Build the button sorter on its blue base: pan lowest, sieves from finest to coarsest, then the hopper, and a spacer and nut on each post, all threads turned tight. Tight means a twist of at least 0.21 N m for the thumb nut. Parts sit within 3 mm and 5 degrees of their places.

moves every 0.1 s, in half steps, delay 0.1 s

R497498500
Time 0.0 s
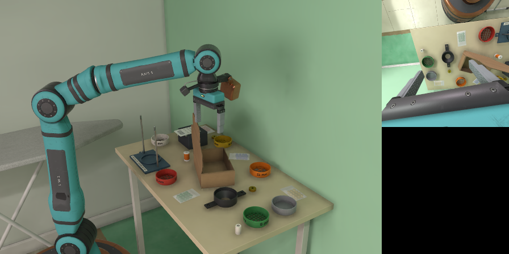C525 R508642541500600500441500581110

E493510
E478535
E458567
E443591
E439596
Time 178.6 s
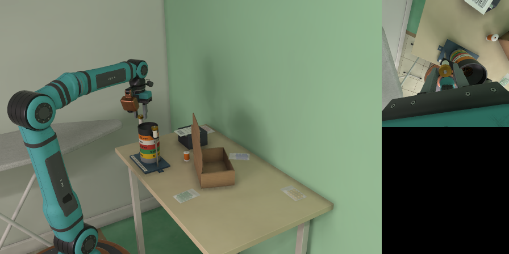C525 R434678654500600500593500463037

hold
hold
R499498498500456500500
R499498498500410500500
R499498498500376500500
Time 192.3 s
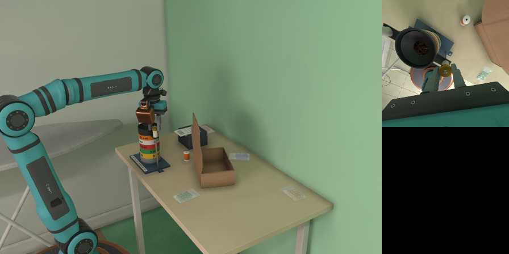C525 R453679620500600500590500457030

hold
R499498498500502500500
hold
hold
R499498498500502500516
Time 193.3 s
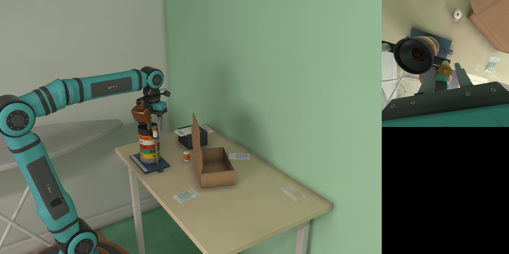C525 R453679620500600500586500449045

R499448498500500500540
R498422501500500500540
R498406501500500500540
R500398500500500500538
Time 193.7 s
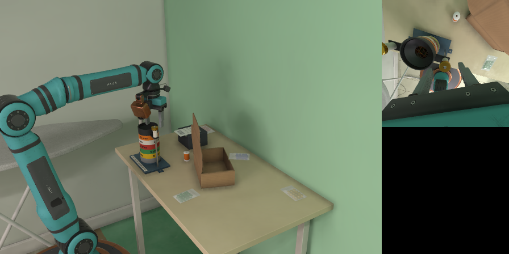C525 R453669620500600500586500449083

R499400498
R499414498
R497434499
R499464498
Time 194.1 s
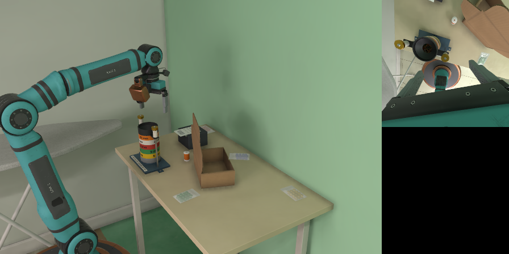C525 R453652620500600500586500449110

R499484498
hold
hold
hold
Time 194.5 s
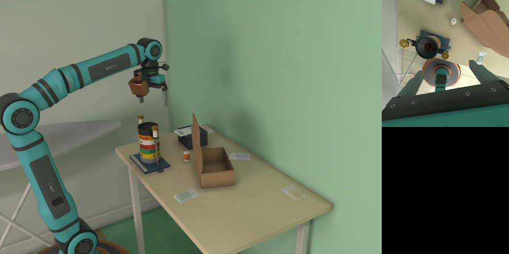C525 R453649620500600500586500449110

hold
hold
hold
hold
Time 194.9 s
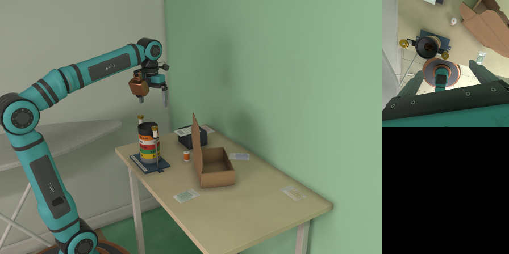C525 R453649620500600500586500449110

hold
hold
hold
hold
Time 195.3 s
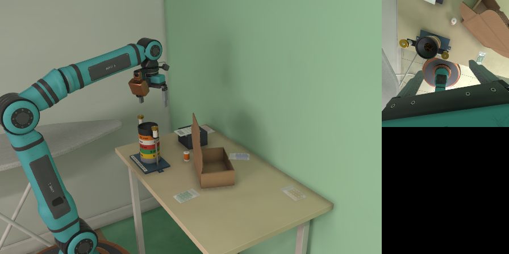C525 R453649620500600500586500449110

done
